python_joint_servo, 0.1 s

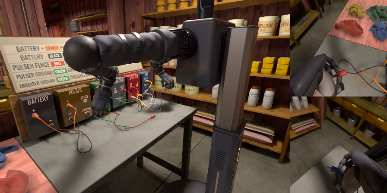R joints 84 37 -106 115 -87 102 68, 373 -211 145, 27 -24 -93, -93 -33 -19, 2, tips 18 34 106, 18 57 108, 7 45 62, -10 43 56, -22 42 51. L joints 82 79 -105 131 -125 93 21, 387 406 154, 54 3 -84, 62 -69 38, 2, tips 18 -34 106, 18 -57 108, 6 -45 62, -10 -43 55, -23 -42 50. Torso joints 782. Base. Camera -266 779 471, 62 -72 -31, -76 -65 -2
right.servo_j([1.465, 0.643, -1.844, 2.007, -1.519, 1.772, 1.191])
right.gripper.move(0.002)
right.move_thumb(0.018, 0.034, 0.106)
right.move_index(0.018, 0.057, 0.108)
right.move_middle(0.007, 0.045, 0.062)
right.move_ring(-0.010, 0.043, 0.056)
right.move_little(-0.022, 0.042, 0.051)
left.servo_j([1.428, 1.384, -1.841, 2.284, -2.179, 1.624, 0.368])
left.gripper.move(0.002)
left.move_thumb(0.018, -0.034, 0.106)
left.move_index(0.018, -0.057, 0.108)
left.move_middle(0.006, -0.045, 0.062)
left.move_ring(-0.010, -0.043, 0.055)
left.move_little(-0.023, -0.042, 0.050)
torso.move(0.782)
base.move(0.000, 0.000, 0.000)

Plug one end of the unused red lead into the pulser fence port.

right.servo_j([1.544, 0.569, -1.917, 2.003, -1.600, 1.737, 1.043])
right.gripper.move(0.000)
right.move_thumb(0.020, 0.054, 0.094)
right.move_index(0.023, 0.036, 0.093)
right.move_middle(0.007, 0.045, 0.063)
right.move_little(-0.021, 0.041, 0.051)
left.servo_j([1.437, 1.306, -1.831, 2.253, -2.204, 1.547, 0.225])
left.gripper.move(0.000)
left.move_thumb(0.019, -0.044, 0.102)
left.move_index(0.020, -0.048, 0.103)
left.move_middle(0.006, -0.045, 0.063)
left.move_ring(-0.011, -0.044, 0.056)
left.move_little(-0.022, -0.041, 0.051)
